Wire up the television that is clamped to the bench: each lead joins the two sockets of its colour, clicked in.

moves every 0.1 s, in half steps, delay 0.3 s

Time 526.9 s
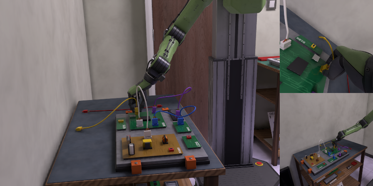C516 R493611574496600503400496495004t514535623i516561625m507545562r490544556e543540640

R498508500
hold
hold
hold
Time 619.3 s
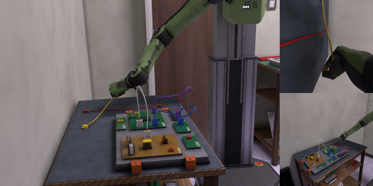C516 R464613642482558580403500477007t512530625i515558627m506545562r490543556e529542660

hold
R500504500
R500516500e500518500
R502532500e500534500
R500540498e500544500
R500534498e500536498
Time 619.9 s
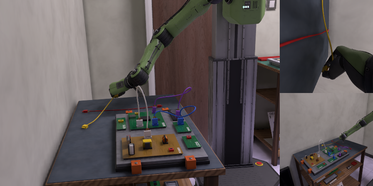C516 R464615642482558580403500477007t512530625i515558627m506545562r490543556e529543660

R500518500e500520498
hold
hold
hold
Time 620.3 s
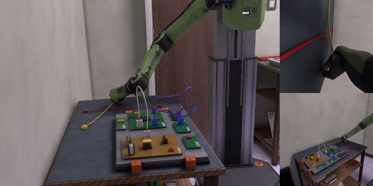C516 R464621642482557580403500477007t512530625i515558627m506545562r490543556e529549660

R500502500
hold
Rt504513497i502487496m500500502r500500502
Rt503502498i500501498m500499507r500499505
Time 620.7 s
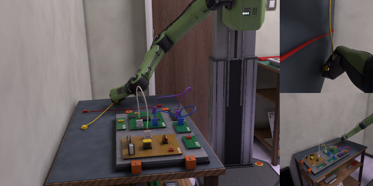C516 R464621642482557580403500477007t512530625i516558627m506545562r490543556e529550660

R500500500t503493499i500512498m500497508r500500507
Rt502491499i499514498m500499508r500497507
Rt501491500i499514499m500500505r500498506
Rt501496500i500506500m500500502
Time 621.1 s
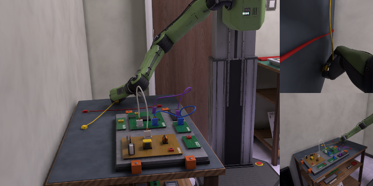C516 R464621642482558580403500477009t514528624i516562626m506543569r490542560e529550660

Rt500499500i500501500m500500502
hold
hold
hold
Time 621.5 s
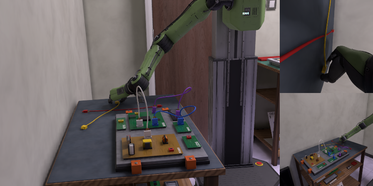C516 R464621642482558580403500477023t515521624i515574625m507543574r490540566e529550660

R502496498
R503494494
R504486486502500500500
R505478478
R505470472504500502500
R508466469
R507470473
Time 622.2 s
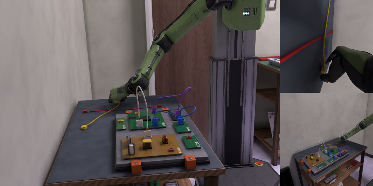C516 R464619640482557580403500477023t515521624i515574625m507543574r490540566e529549659

R506478481502502500500
R503488490
hold
R500498498
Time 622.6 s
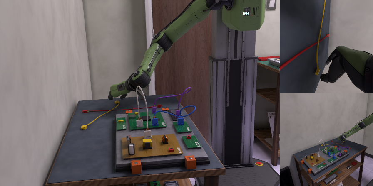C516 R465613634481556581403500477023t515521624i515574625m507543574r490540566e528548658

hold
R500500500500498500500
R503506506502488500500
R505514513502476498500
R506522521498476500500
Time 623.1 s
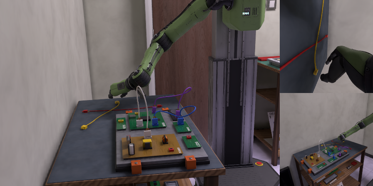C516 R466612633482555581402500478023t515521624i515574625m507543574r490540566e528548657

R505528523492482499500
R502528520490490501500
R500526518492494499500
R498520514494498499500
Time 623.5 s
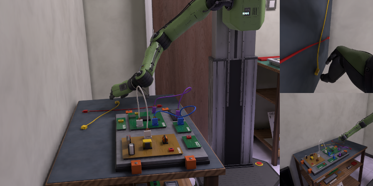C516 R466615635472555579406501466023t515521624i515574625m507543574r490540566e527546663

R499516512496498500500
R497510506496500500500
hold
R500502500
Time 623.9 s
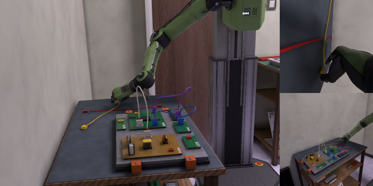C516 R466620639468560574408499461023t515521624i515574625m507543574r490540566e527545668

hold
hold
R500500502t500503500i500498500
Rt500505500i500496500
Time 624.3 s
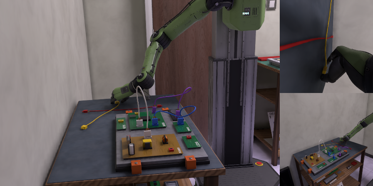C516 R465621640468561573408499461023t515521624i515574625m507543574r490540566e527546668

Rt500505500
Rt500504500i500496500
R500498500t500504500i500496500
Rt500504500i500496500
Rt500504500i500496500
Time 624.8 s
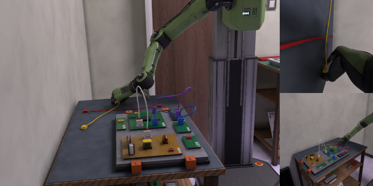C516 R465622640468561573408499461016t515525624i515570625m507543574r490540566e527546669

Rt500504500i500496500
Rt500504500i500496500
Rt500504500i500496500
Rt500500499i500499500
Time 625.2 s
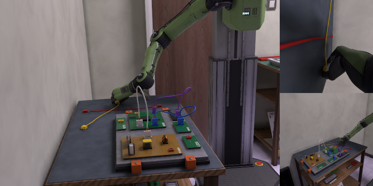C516 R465621640468561573408498461008t515531624i515565625m507543574r490540566e527546669

Rt500507498i501493498m500500499r500500499
Rt501514495i502486495m500500497r500500497
Rt502520493i503481493
Rm500500497r500500497
Rm500500497r500500497
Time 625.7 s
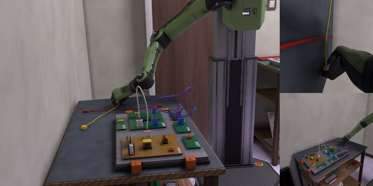C516 R465621640468561573408498461005t515532624i515562625m507543574r490540566e527545669

Rt502518494m500500497r500500497
Rm500500497r500500497
hold
Rm500500497r500501497
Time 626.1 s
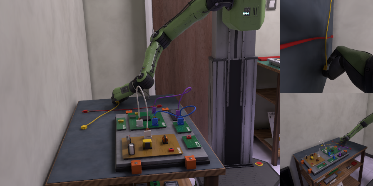C516 R465621640468561573408498461004t515534624i515562625m507543570r490540562e527545669

hold
Rm500500497r500501498
R500490500e500490502
R500474500m500501498r500501499e500474502
R500458500e500458502
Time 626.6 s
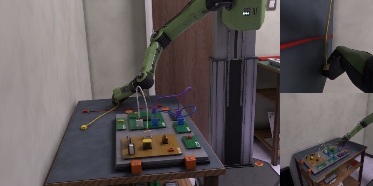C516 R465621640468561573408498461004t515533624i515562625m507543565r490541557e527545669

R502452502e500454502
R502460502e500460502
R500476502e498478500
R500492500
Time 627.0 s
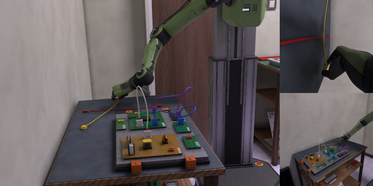C516 R465614640468561573408498461005t515534624i515562625m507544563r490542556e527538669

hold
hold
hold
R500498500500502502500
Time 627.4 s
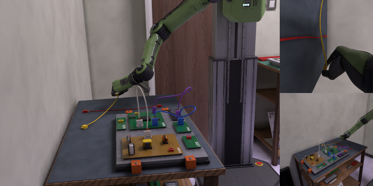C516 R465611640468561573408498461005t515534624i515562625m507544563r490542556e527535669

R496494498493510505500
R492490497486522513500
R491480495475540523500
R489472493468554533500
R491464489463560538500
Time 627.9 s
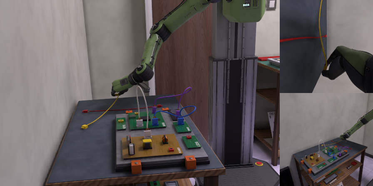C516 R465611640470562572406495466005t515534624i515562625m507544563r490542556e527536667

R494462485461562542500t502517494i503483494m500501499r500501499
R499460478461560544500
R504458466458556546500
R512456447454548547500
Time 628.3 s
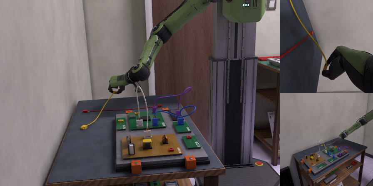C516 R463605638481573565405469507005t515534624i515562625m507545563r490542556e528538658

R520458428448542546500
R531468409445528540500
R542478396442514534500
R555488392443500526500
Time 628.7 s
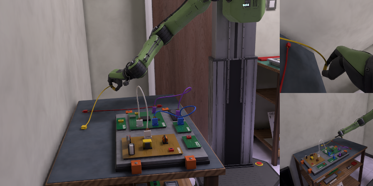C516 R464599630479584550426453548005t515533624i516562625m507545562r490543555e528538651

R563492394446490518500
R570498399448478510500
R574502404451464502500
R572510414460448497500
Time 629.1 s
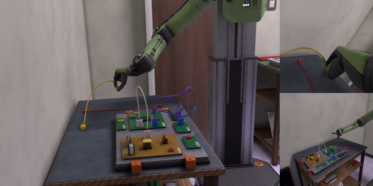C516 R473594606460591513444465575005t515533624i516562625m507545562r490543555e530540648

R565516423468432494500
R547522439479422493500
R532522453490418497500
R512522465496418500500
